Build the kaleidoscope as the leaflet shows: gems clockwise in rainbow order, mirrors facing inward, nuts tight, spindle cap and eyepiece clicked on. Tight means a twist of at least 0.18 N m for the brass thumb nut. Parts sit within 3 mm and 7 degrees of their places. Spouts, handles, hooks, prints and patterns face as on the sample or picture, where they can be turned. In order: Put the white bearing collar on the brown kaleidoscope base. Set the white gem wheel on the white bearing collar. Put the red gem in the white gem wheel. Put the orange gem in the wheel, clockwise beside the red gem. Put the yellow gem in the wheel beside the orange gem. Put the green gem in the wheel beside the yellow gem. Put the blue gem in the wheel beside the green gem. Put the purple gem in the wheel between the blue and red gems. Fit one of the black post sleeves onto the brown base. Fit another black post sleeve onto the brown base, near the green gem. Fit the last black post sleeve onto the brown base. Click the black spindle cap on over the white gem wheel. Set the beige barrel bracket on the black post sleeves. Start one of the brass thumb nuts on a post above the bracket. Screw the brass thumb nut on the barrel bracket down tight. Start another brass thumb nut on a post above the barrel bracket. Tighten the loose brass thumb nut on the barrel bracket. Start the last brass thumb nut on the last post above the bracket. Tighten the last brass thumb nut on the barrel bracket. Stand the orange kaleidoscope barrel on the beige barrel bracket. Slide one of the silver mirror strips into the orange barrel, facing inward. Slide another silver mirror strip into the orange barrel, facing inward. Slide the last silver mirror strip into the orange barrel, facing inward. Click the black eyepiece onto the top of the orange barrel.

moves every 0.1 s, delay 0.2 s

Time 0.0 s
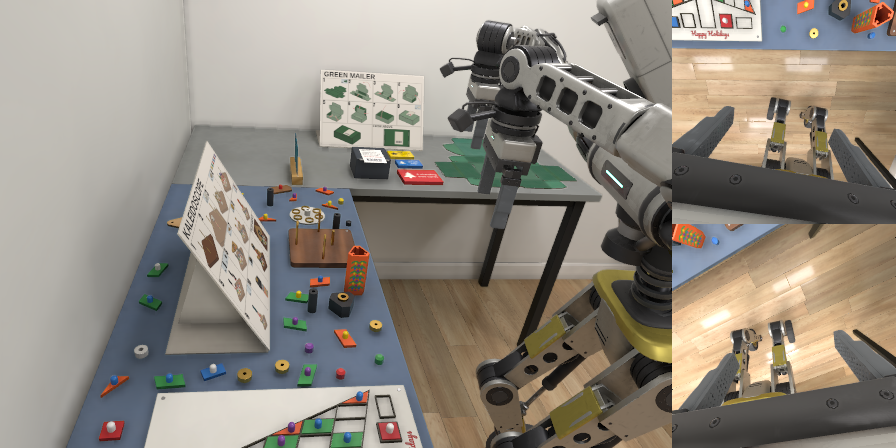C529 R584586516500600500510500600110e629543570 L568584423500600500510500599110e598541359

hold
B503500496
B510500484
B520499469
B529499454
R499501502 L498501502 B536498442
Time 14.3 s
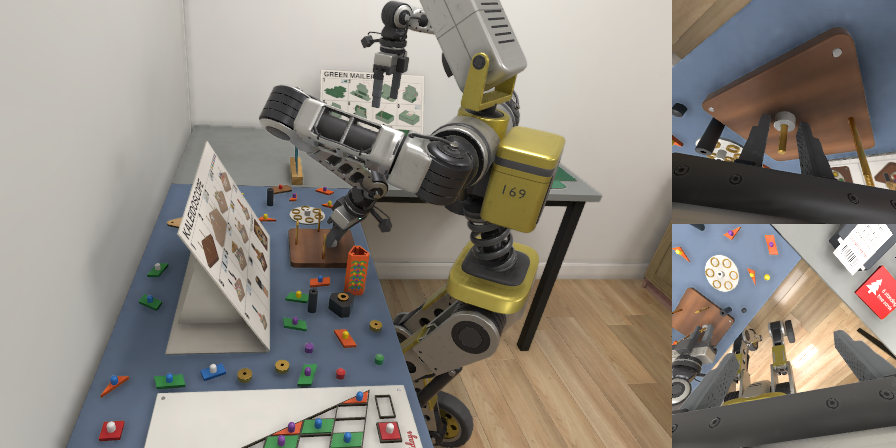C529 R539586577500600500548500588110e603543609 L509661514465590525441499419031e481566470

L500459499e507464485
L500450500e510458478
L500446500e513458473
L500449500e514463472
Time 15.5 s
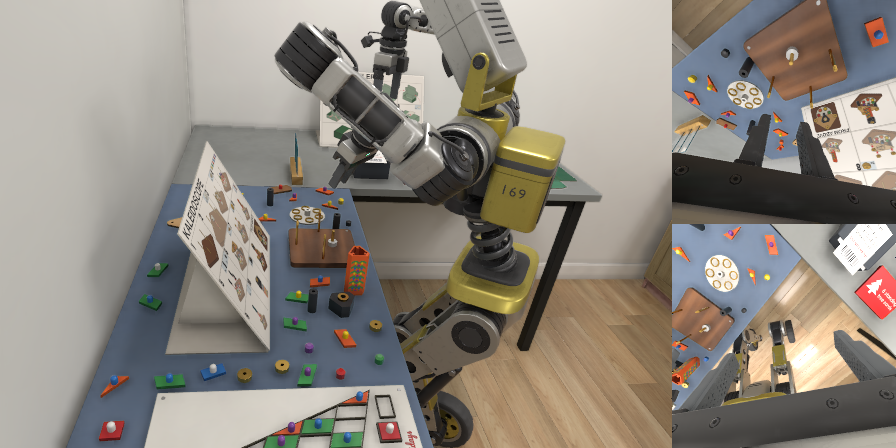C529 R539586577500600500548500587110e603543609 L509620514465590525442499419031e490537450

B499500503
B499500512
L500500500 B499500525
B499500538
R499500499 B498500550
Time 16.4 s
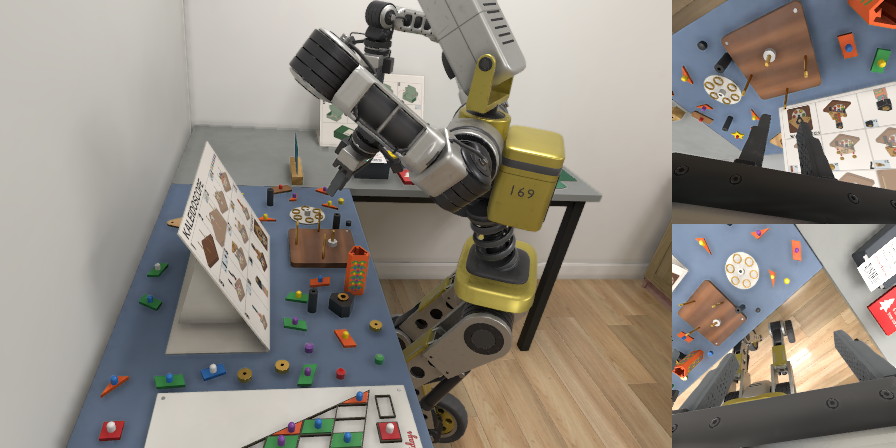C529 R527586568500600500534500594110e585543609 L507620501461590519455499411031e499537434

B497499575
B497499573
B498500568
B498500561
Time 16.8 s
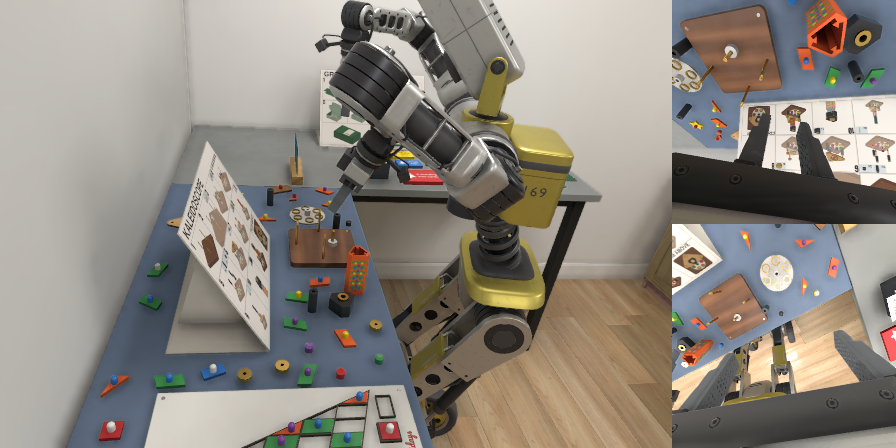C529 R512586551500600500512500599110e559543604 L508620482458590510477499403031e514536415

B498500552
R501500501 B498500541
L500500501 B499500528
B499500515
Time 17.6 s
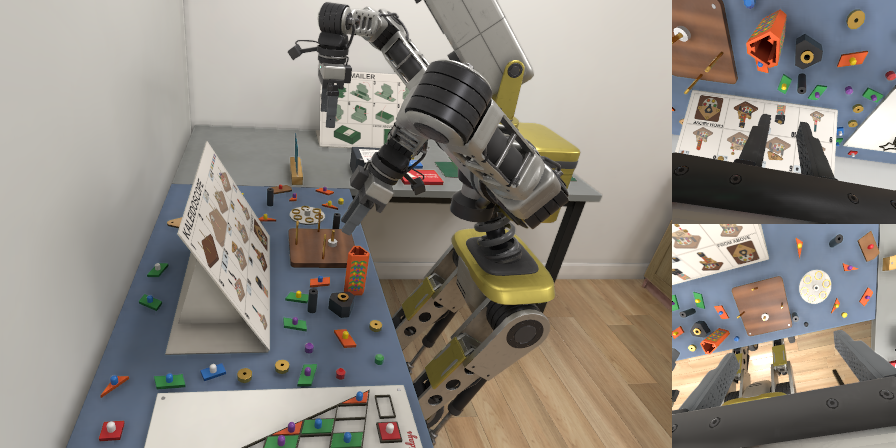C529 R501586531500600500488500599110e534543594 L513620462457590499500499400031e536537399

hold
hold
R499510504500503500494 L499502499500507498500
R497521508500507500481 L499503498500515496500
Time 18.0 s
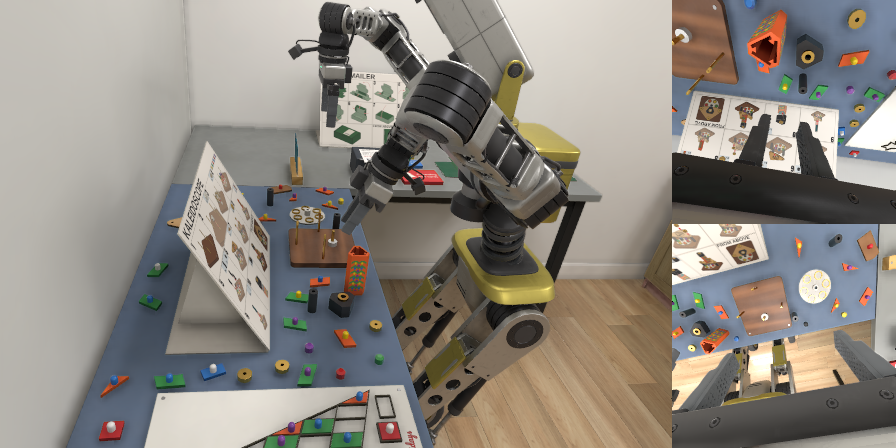C529 R501586531500600500488500599110e534543594 L513620462457590500500499400031e536537399

R495536513500512500500 L498506496499524494500
R493548518500516500485e503522515 L498507494498532492503
R492555521500519500500e505523516 L498509493496537490500
R492556521500519500485e505524515 L500509492495540491500
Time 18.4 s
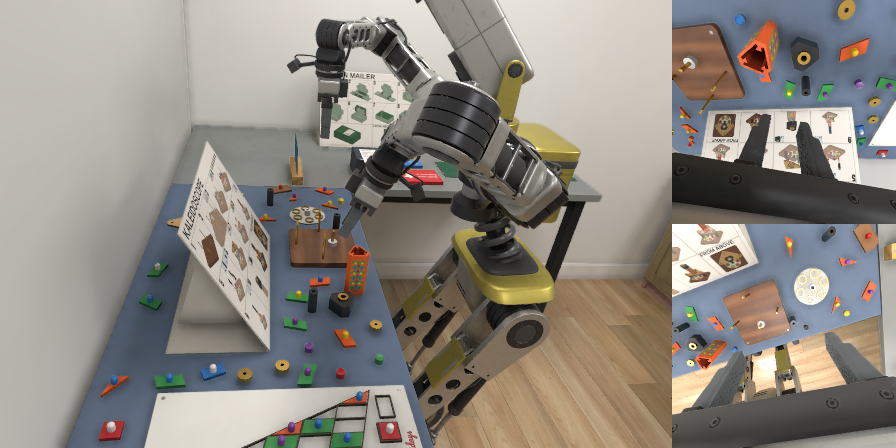C529 R499598535500600500501500600077e534547597 L513622461464593509473499404033e537541392

R493557521500519500500 L502509491493541492500
R493557521500519500486e503532513 L503509490492541493500
R493557522500519500500e503532511 L504509489491540494500
R492556521500519500489e503530509 L505510488490540495500
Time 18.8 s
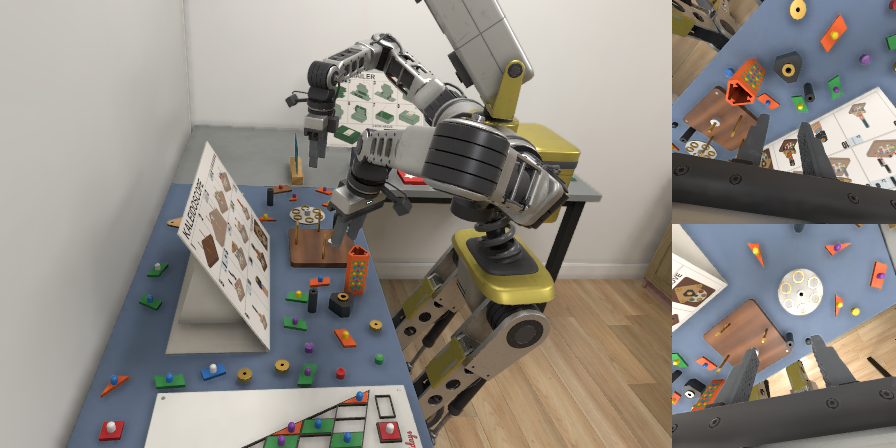C529 R496622544501600500530500595048e536558603 L513626457485598516424499435034e540548383

R493554519500517501500 L506510489490538497500
R494549517500515501496 L506509490491534498500
R496537513500511500500e500516502 L504507492493526499500
R497525508500507500500 L502505494495517500500
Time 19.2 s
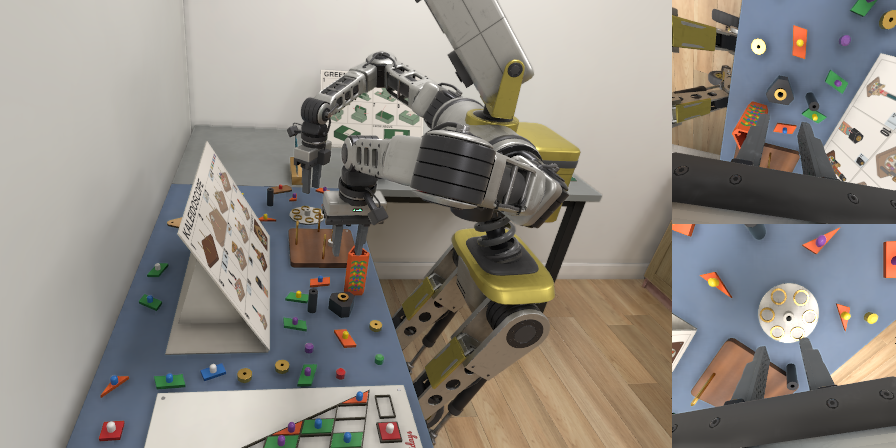C529 R493647553500600500554500584032e537571607 L515630453498600506401499486034e537552383

R498515504 L502504497497510500500
R499508501500501501500 L501503498499506500500
hold
hold
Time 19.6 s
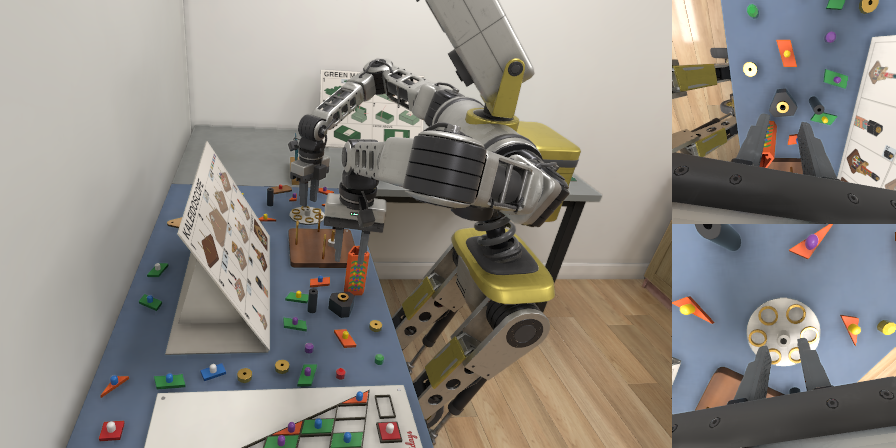C529 R492657556500600500562500579032e537576607 L516632450500600500401500510034e535553385

hold
R500507500
R499513500
R500515500
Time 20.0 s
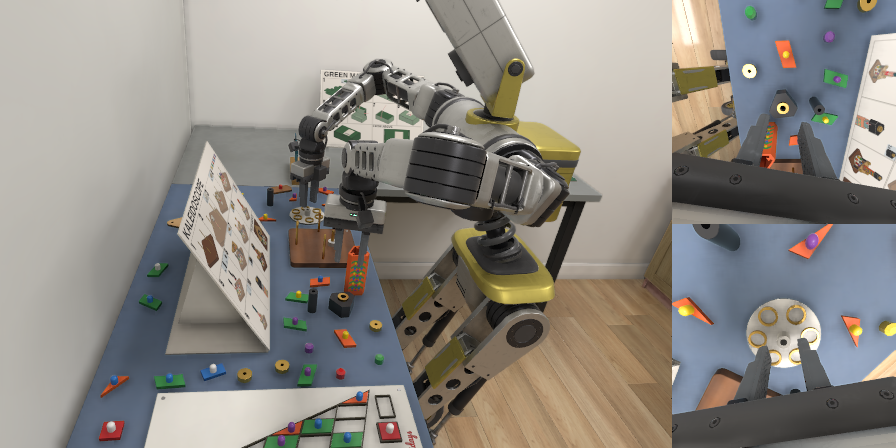C529 R492657556500600500562500578032e537576607 L516632450500600500401500511034e535553385

R500513500
R500510500
R500506500e499507500
R500503500
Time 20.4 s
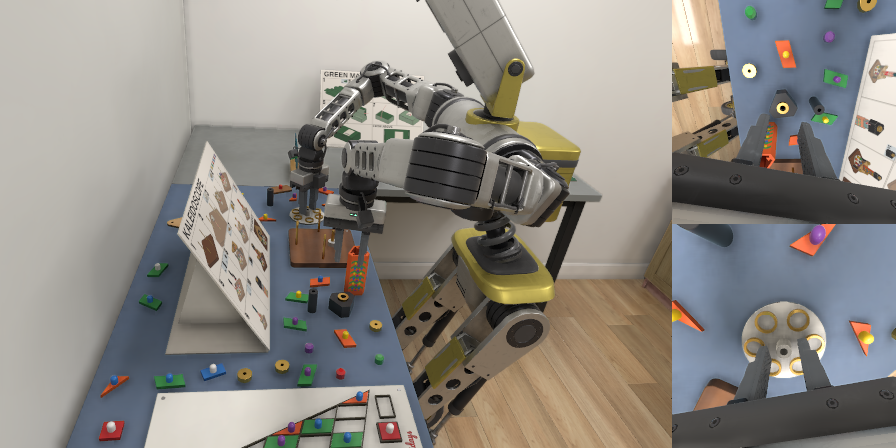C529 R492663556500600500562500578032e535578606 L516632450500600500401500511034e535553385

hold
hold
R500500500500500500480
hold
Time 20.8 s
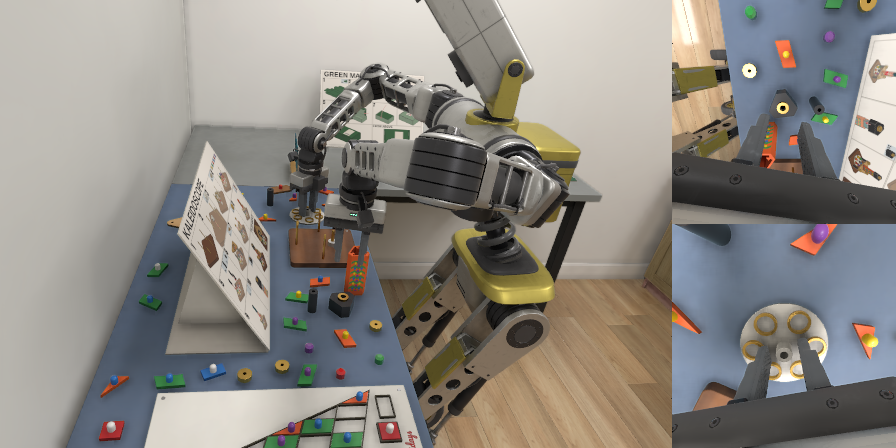C529 R492664556500600500562500578032e535579606 L516632450500600500401500511034e535553385

hold
hold
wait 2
R500491500
R500480500
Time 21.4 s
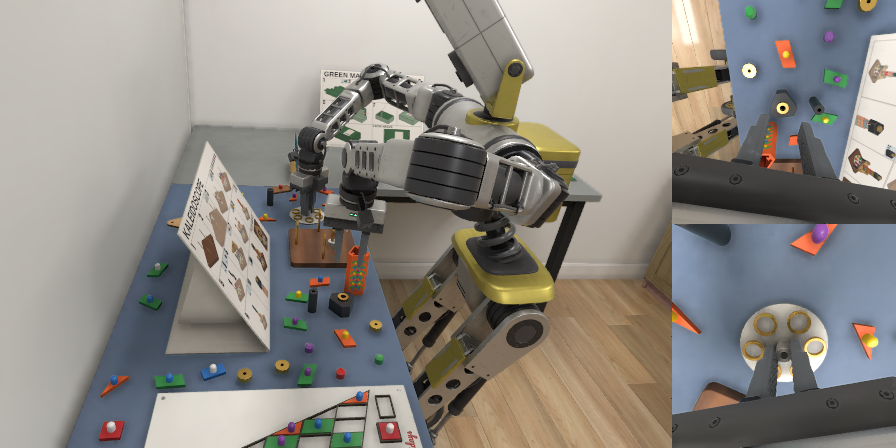C529 R492664556500600500562500578016e535579606 L516632450500600500401500511034e535553385

R500468500
R501460497
R507459485501501499500
R513464470501502499500
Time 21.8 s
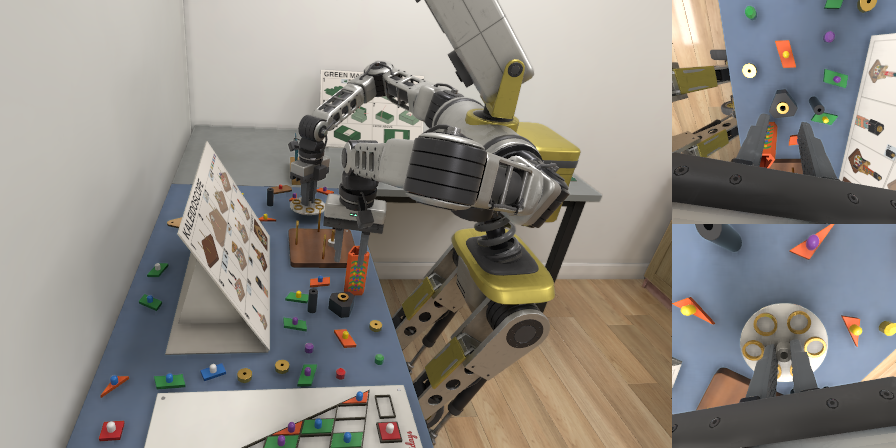C529 R492654556500600499562501578016e537578607 L516632450500600500401500511034e535553385

R518475458500503500500e480487486
R521484451500504500500e472485479
R523488447500504499500e466486472
R523489447500503499500e465488468 L500500500
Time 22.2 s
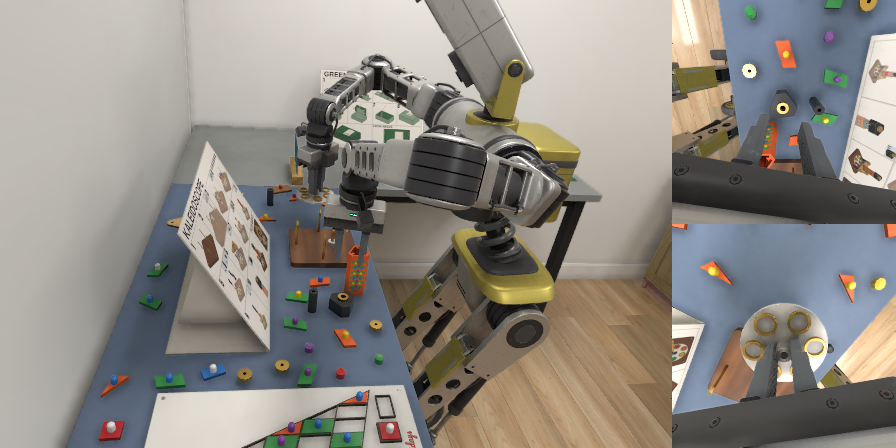C529 R498641542500600500565500576016e534573605 L516632450500600500401500511034e535553385

R522491451499503500500e468489464
R519494457499503500500e473489466
R513502470
R507509483499501500500
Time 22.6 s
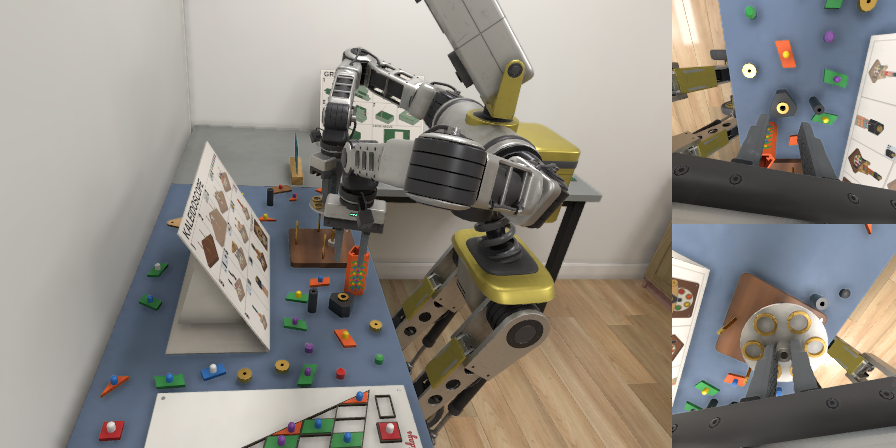C529 R507636520500600501568499573016e519567591 L516632450500600500401500511034e535553385

R503510493
R501508498500501500500
hold
hold
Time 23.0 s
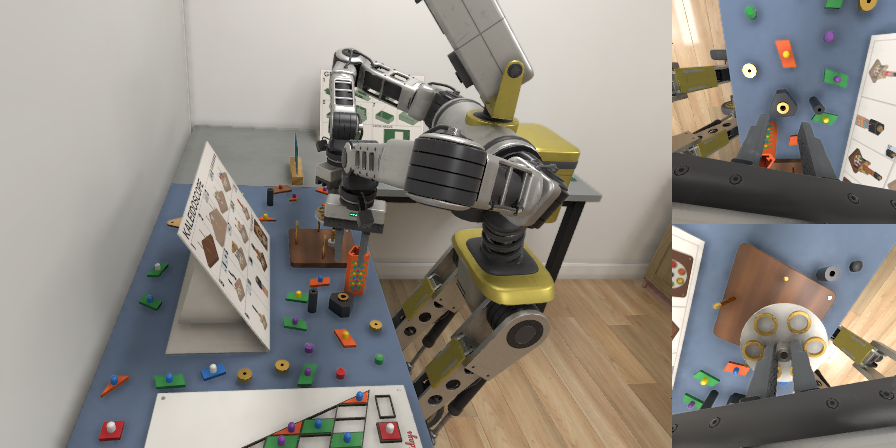C529 R510639513500600500569500572016e513567583 L516632450500600500401500511034e535553385

hold
R500507501
R500515501
R499520502499499500500
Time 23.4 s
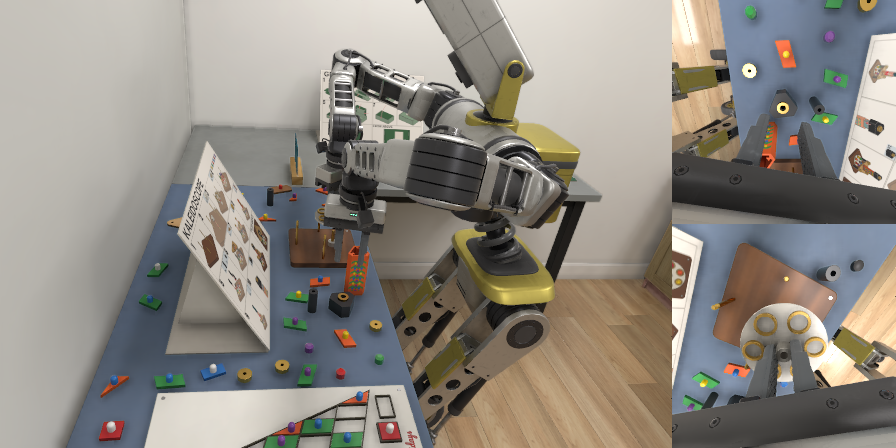C529 R510640513500600500570500572016e512567583 L516632450500600500401500511034e535553385

R499520501
R500516501
R501511500
R500509500
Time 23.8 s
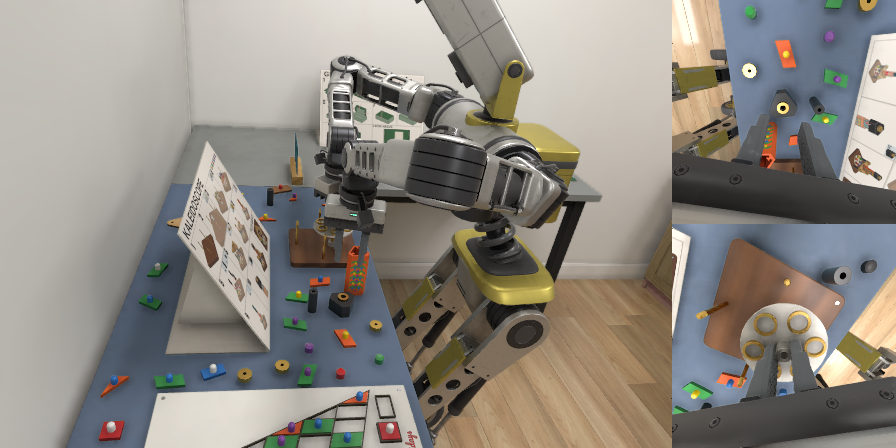C529 R510649514501600500569500572016e512571583 L516632450500600500401500511034e535553385

R500511500
R500514500
R500514500
R500511500
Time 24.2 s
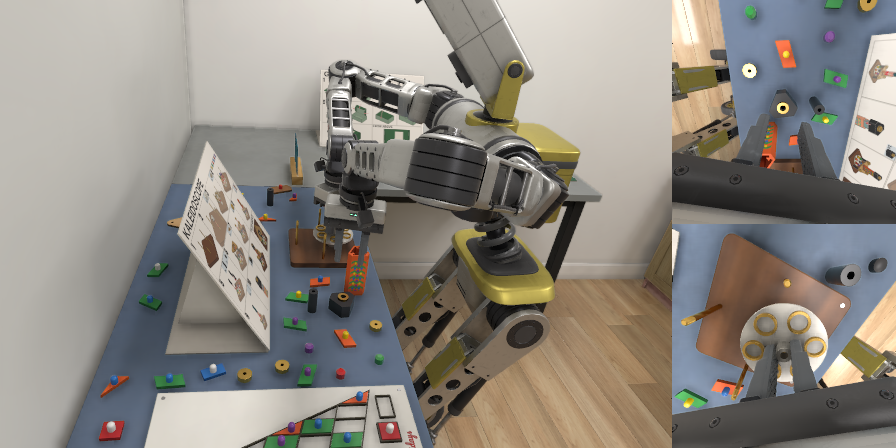C529 R510653514500600500569500572016e511574582 L516632450500600500401500511034e535553385

R500507500e498499496
Re499498498
hold
hold
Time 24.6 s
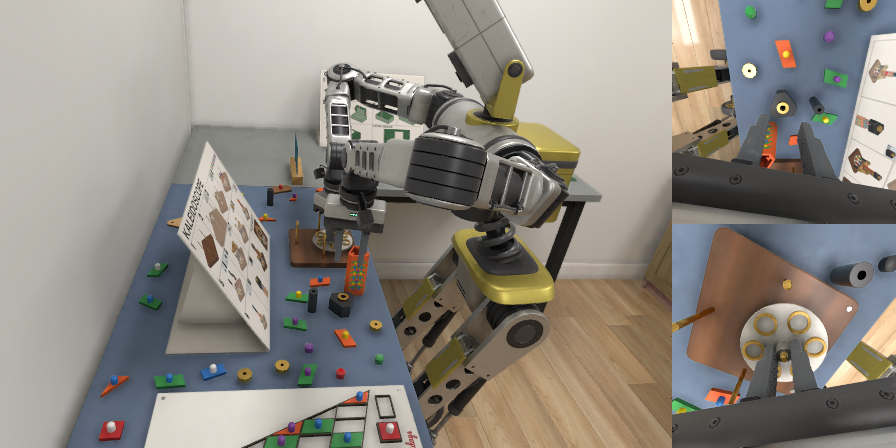C529 R510658514500600500569500572016e510576581 L516632450500600500401500511034e535553385

hold
R500500500500500500510
R500500500500500500509
hold
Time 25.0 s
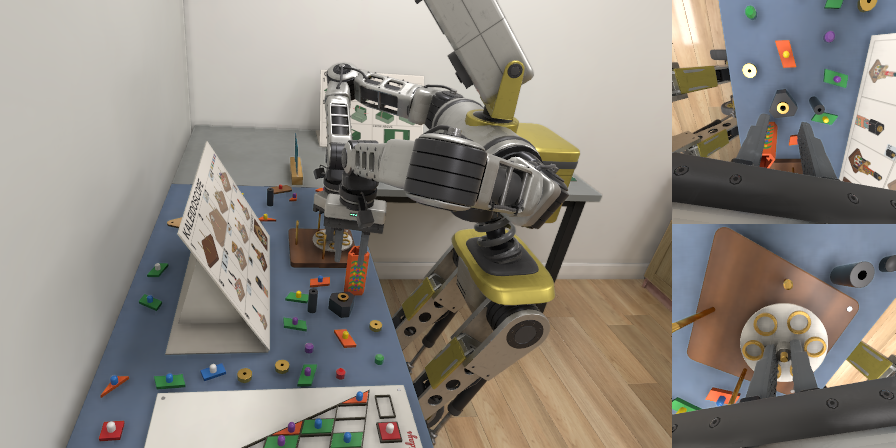C529 R510658514500600499569500572016e510576581 L516632450500600500401500511034e535553385

hold
R500498500 L500501499
R500490500 L500505491501500500500
R499480502 L500510480503500500500e516508480
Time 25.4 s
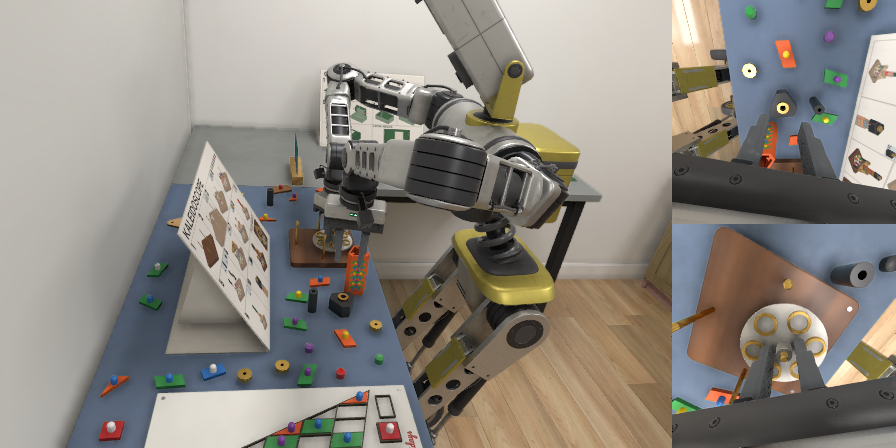C529 R510658514500600499569500572025e510576581 L516632450500600500401500511034e535553385

R491470512500503500500 L500516465506501499500e530517467
R482466525501505500503 L499521453508502499497e543526459
R474469537501507500500 L499526448509502499500e551534459
R469475546500509500505 L499528446509501499500e552537467
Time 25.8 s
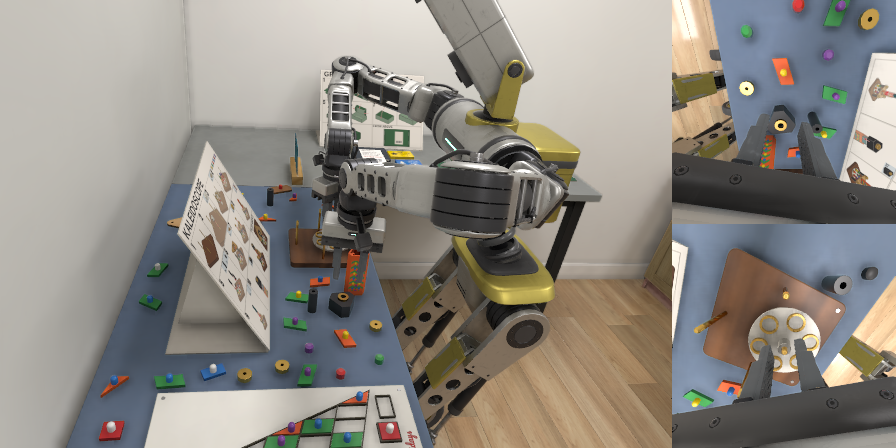C529 R507648518500600499571500570025e513572585 L516637439501600507401500512034e542558376

R466482551500511500500 L499529448508501499500e545532478
R465485552500511500500 L499528454507501499500e536524486
R464487552501510500500 L499524467505501500500
R464487552501510500503 L499518479502501500500
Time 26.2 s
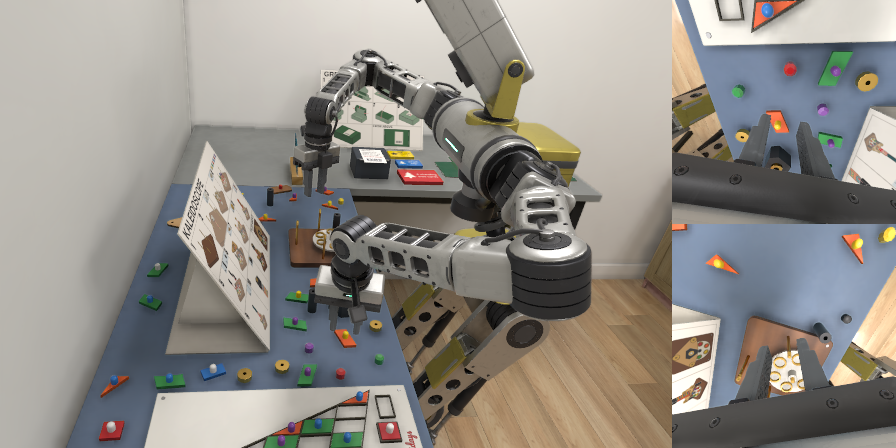C529 R494637538500600499580500560030e526569599 L515650417503598520401500514031e564572361

R464487552501510500500 L499512490
R464489552501510500500 L499507496500500500500
R465492551501510500500 L500503499
R468495547501510500503e498496498
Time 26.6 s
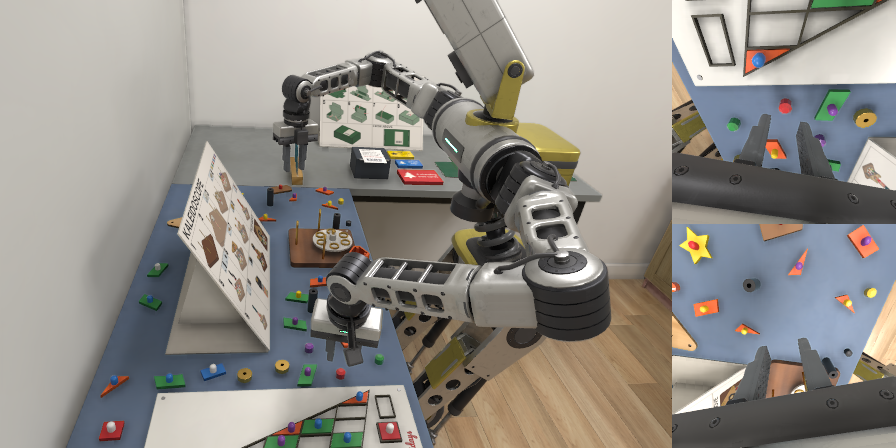C529 R479632561501600499588500547033e535571605 L515657409503597524401500515031e569577359

R475499535501508501500e494497496
R483503523501505501500
R491506512
R496506505
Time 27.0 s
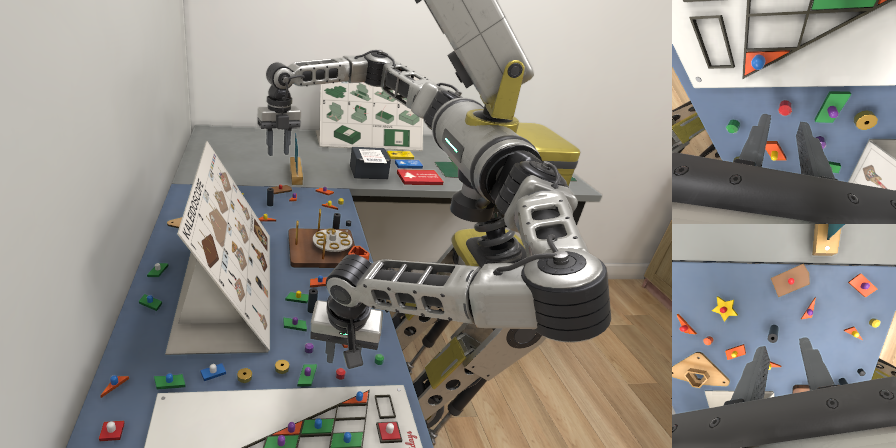C529 R467630578501600499594500535036e534570605 L515657408503597524401500515031e569577359

R498504501
hold
hold
hold
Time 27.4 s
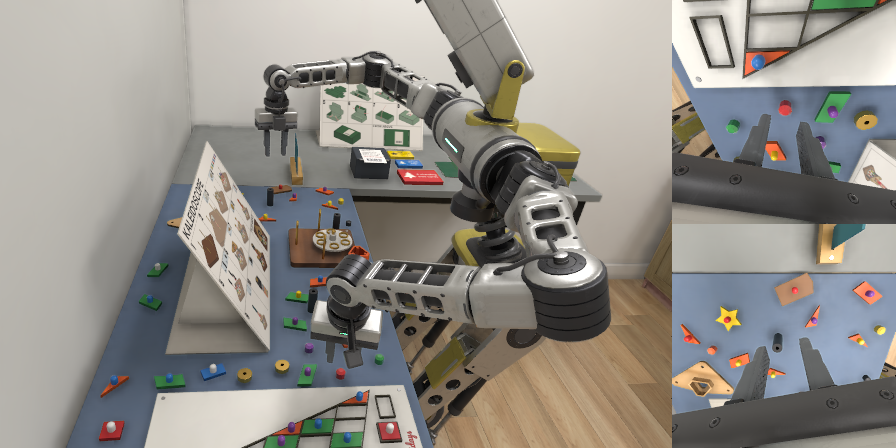C529 R466632581500600500594500534036e533571605 L515657409503597524401500515031e569577359

L500508501
L500515502
L500516501
L501514501
L500510500
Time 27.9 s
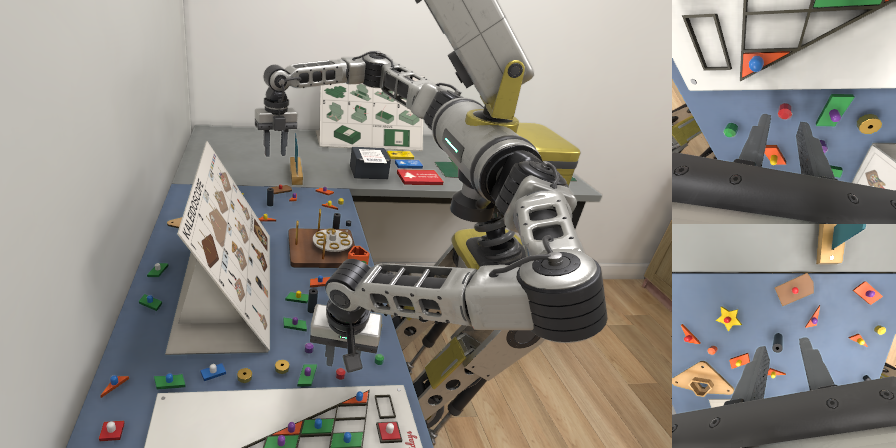C529 R466632581500600500594500534036e533571605 L515660409503597524401500515031e568578360

L500506500e499506499
Le500505500
hold
L500500500
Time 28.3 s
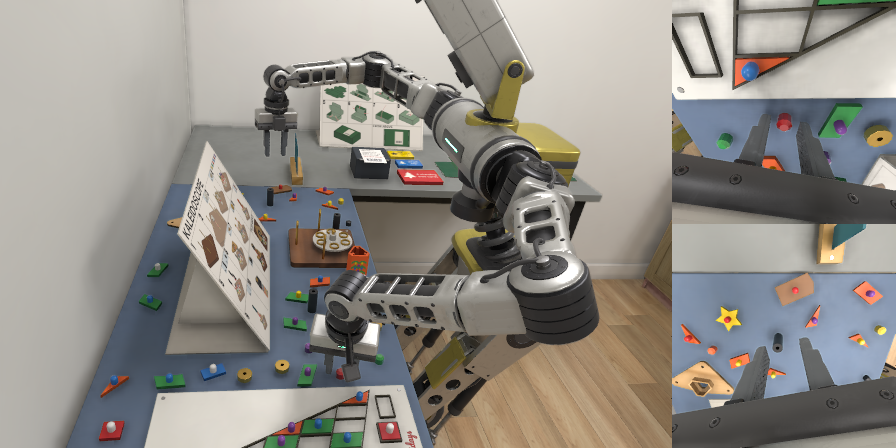C529 R466632581500600500594500534036e533571605 L515665409503597524401500515031e567579360

L500501500500500500481
hold
hold
hold
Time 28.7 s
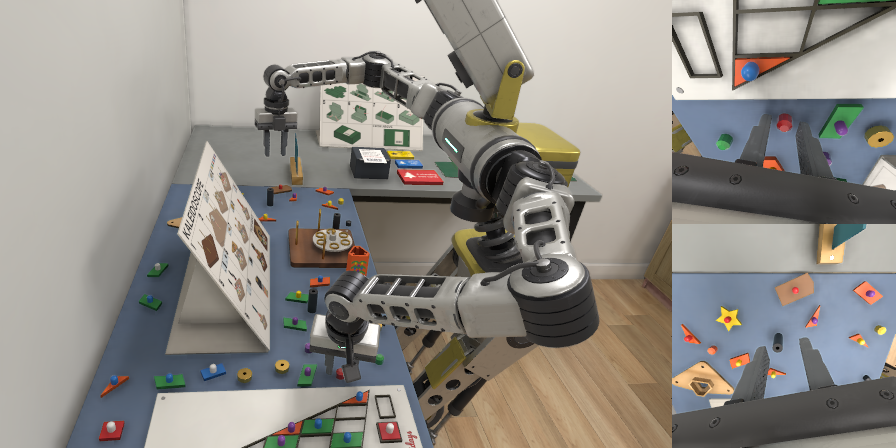C529 R466632581500600500594500534036e533571605 L515665409503597524401500515017e567580360

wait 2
L500490500
L500479500
L500466503
L499458509
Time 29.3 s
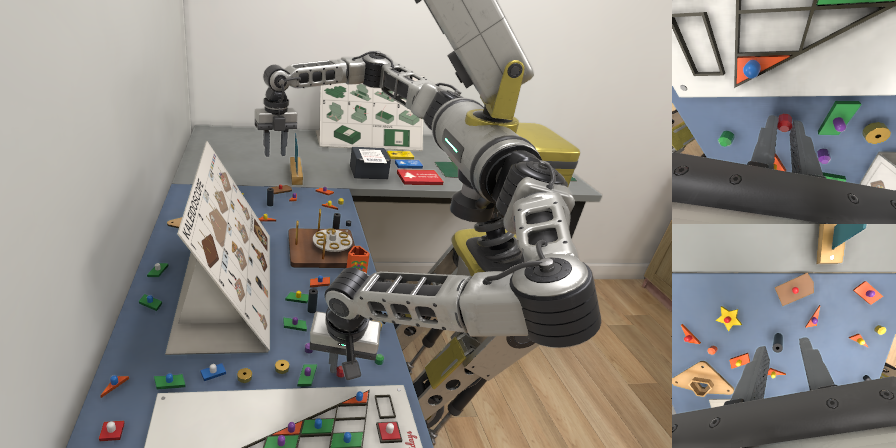C529 R466632581500600500594500534036e533571605 L515662409503597523401500515016e567580360

L498455521
L498457534500499499500
L497466547
L496477555e460481515
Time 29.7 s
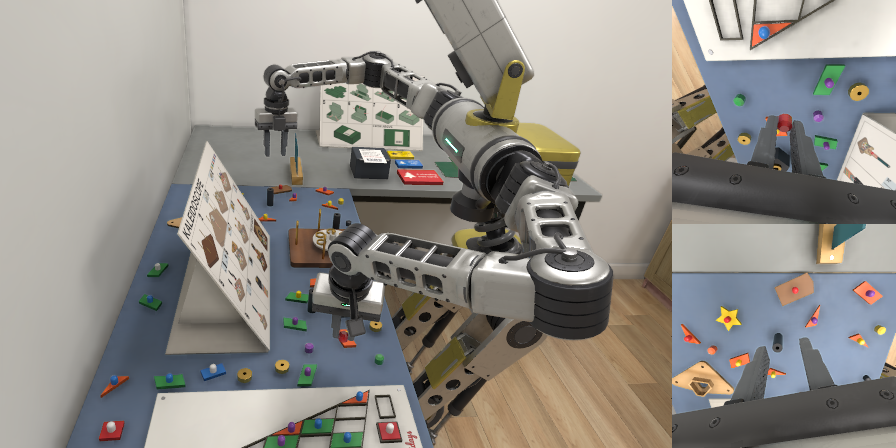C529 R466632581500600500594500534036e533571605 L514644415503597523401499514016e570576359

L495488559501500500500
L495495561
L496499562501499500500
L496500561
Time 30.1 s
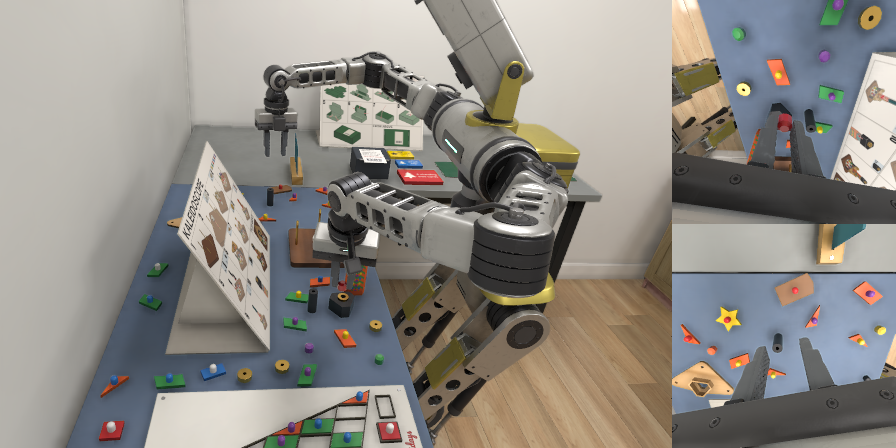C529 R466632581500600500594500534036e533571605 L513636439503597523401500514016e553569366

L495500561501499500500e454491544
L495500562e458492548
L495500562e463495551
L496500561501499501500e469498552
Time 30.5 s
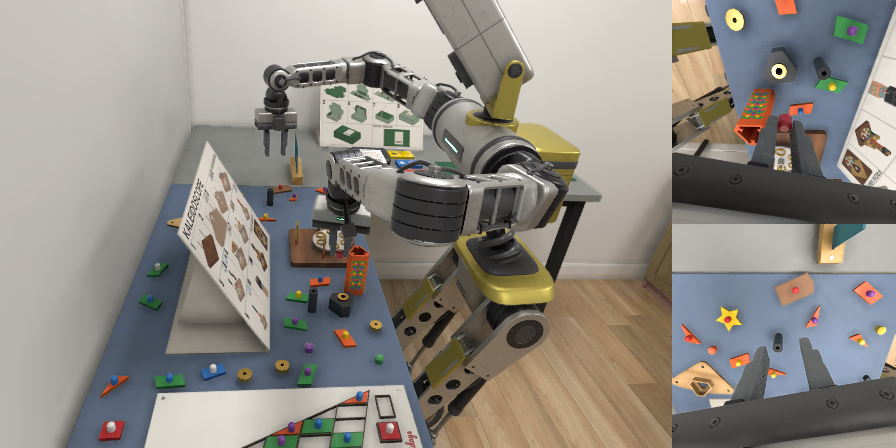C529 R466632581500600500594500534036e533571605 L512635466504597523401501513016e532565383

L495500561e473501556
L495502561501499500500e478503557
L495505561e483506559
L495510559e488510557
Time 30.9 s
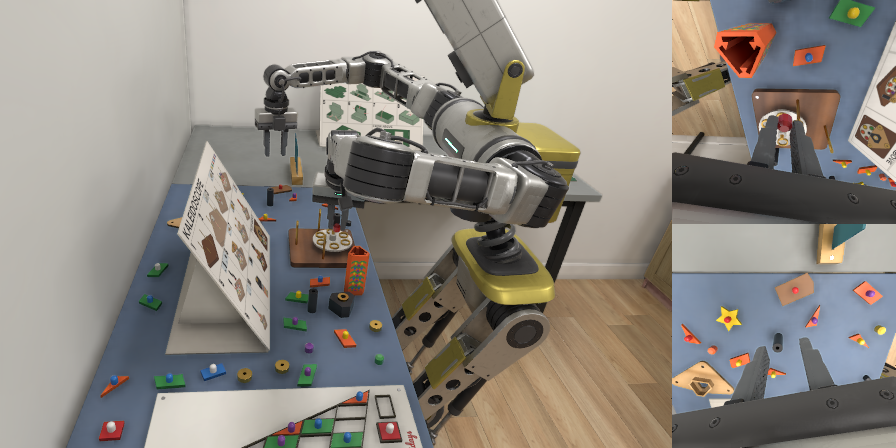C529 R466632581500600500594500534036e533571605 L510636492503597523401500512016e518564407

L495518552
L496524543501499501500
L497525528
L497522513
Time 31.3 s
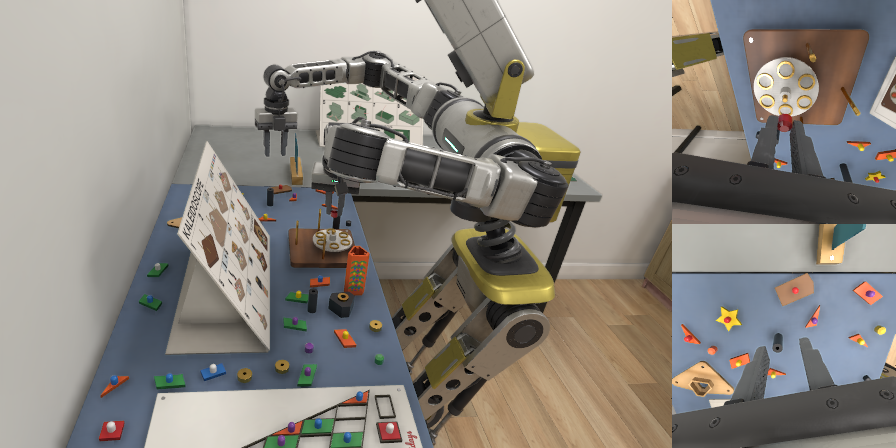C529 R466632581500600500594500534036e533571605 L509641516503597524401501511016e513568432

L497515503
L499509500500500500500
L499504500
hold
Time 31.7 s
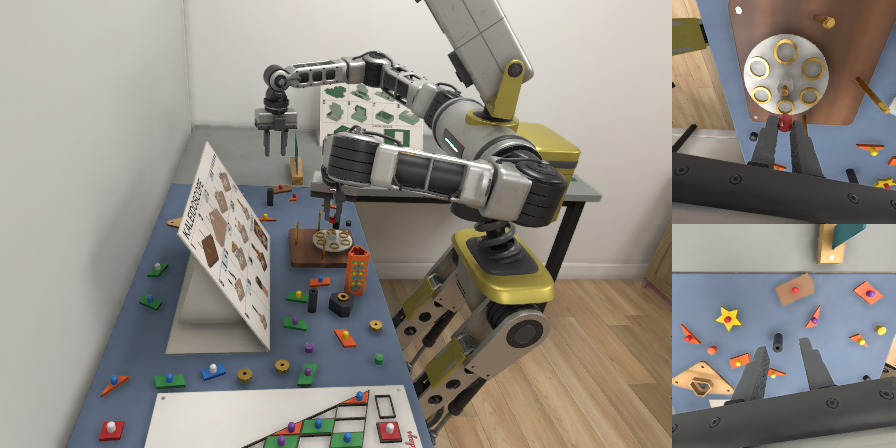C529 R466632581500600500594500534036e533571605 L509649522503597524401500510016e513574440

hold
hold
L500507502
L501514504
L501515503
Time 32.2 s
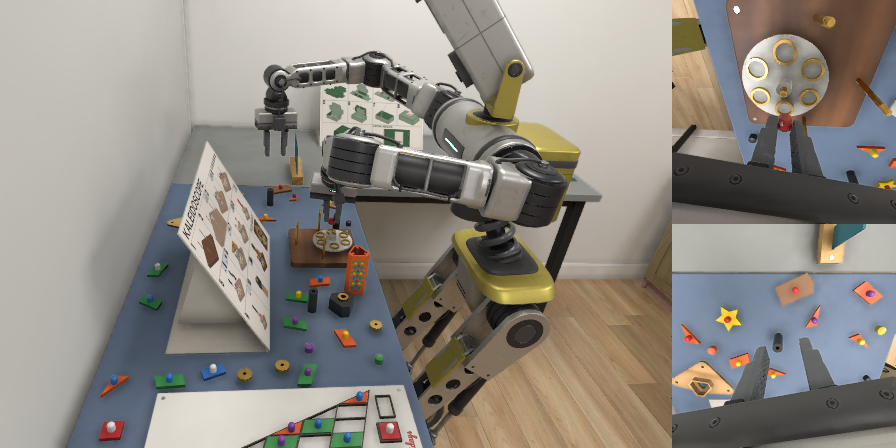C529 R466632581500600500594500534036e533571605 L509650522503597524401500510016e513574440

L500512502
L500508501
L500505500
L500503500
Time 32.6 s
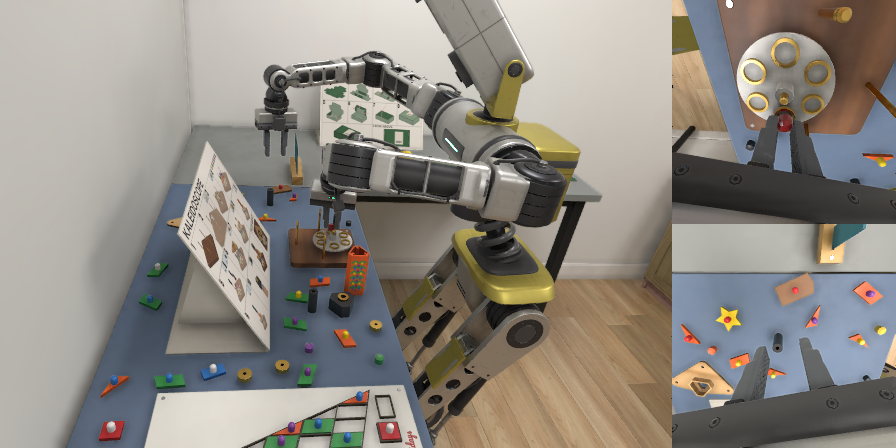C529 R466632581500600500594500534036e533571605 L509656523503597524401500510016e513578442

hold
hold
hold
L500500499500500500510
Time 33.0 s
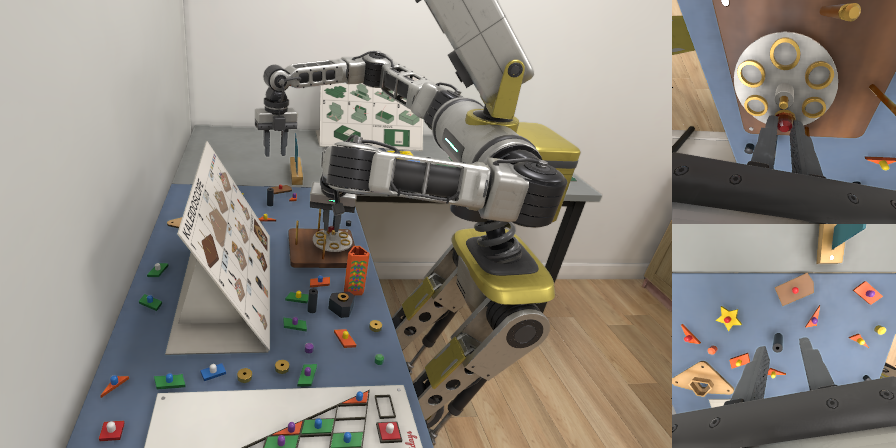C529 R466632581500600500594500534036e533571605 L509657523503597524401500510016e513579443

L500500499500500500506
hold
hold
R496502497501499500500 L500494500
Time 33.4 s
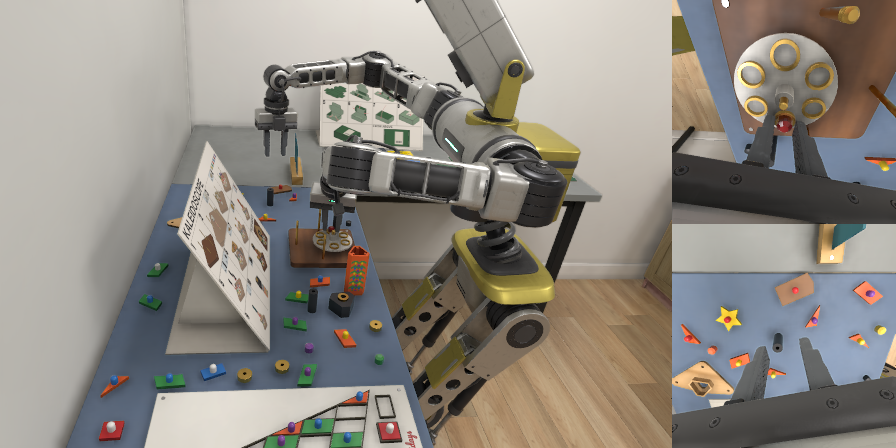C529 R466632581500600500594500534036e533571605 L509657523503597524401500510022e513579442

R487507492502497501500 L500485500
R475513485504495502497 L501476492499500500500
R463520478506492503500 L503469479498500500500
R455524472508490504500 L506469463498500500503
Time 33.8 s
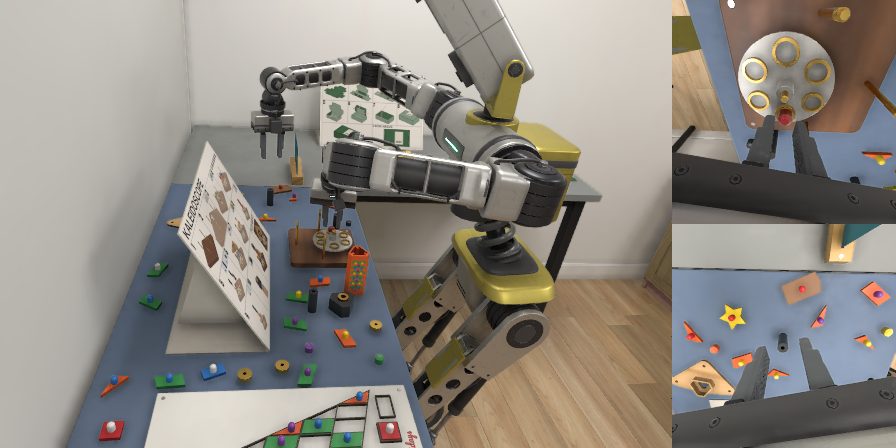C529 R462634579499600502593500537036e531571603 L509653523503597524401500510022e513577442

R451527470508489505500 L508475449497500500500
R452528470508489505500 L510482441496500500500e509475450
R455529472507490505500 L511486439495500500500e513478448
R463526477506491505500 L511489438495500500503
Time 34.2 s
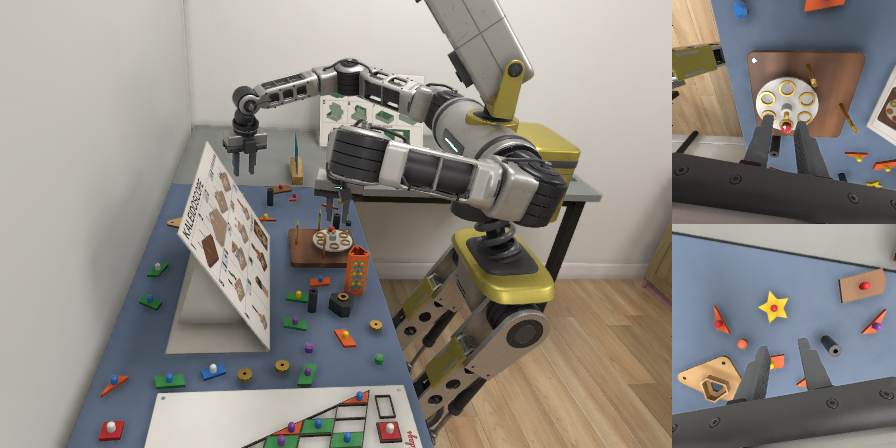C529 R442645567494599513587499550033e514574587 L511641505502598520401500510025e513567428

R475521484504494504497 L510491437495500500500
R486515492502497502500 L511491437495501500500
R493510497 L511491436495501500500
R497505499500499501500 L511491436495500500504e537493450
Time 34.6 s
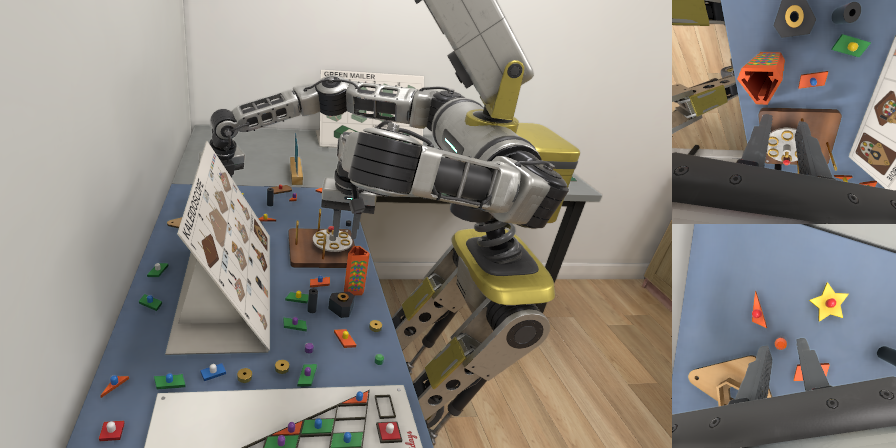C529 R429655558487597519581499559030e503582568 L516636478501599514401500510028e520560405

R499502500 L511491436495500500500e543495451
L511492437495500500500e548501453
L510493436495500500500e553507456
L510494438495500500503e555512461
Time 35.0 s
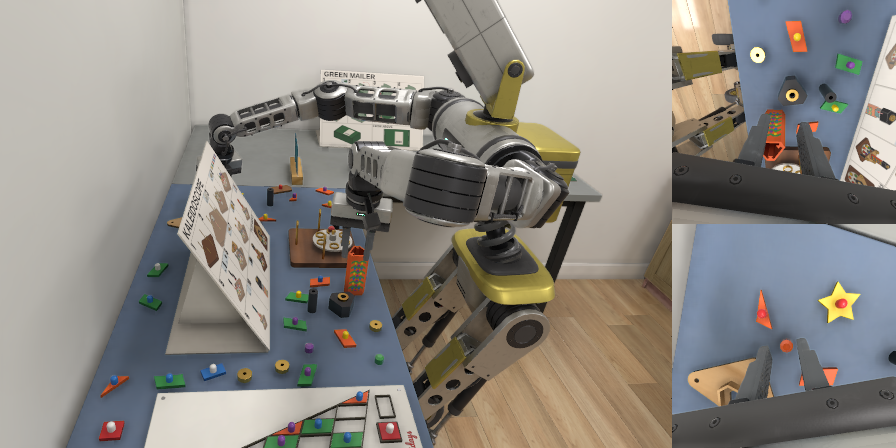C529 R428657558486597519580500560030e502584565 L520631451500600508401499511032e536557382

L510496440495500500500e555516468
L509501450496500499500
L506505465497500499500
L503507479
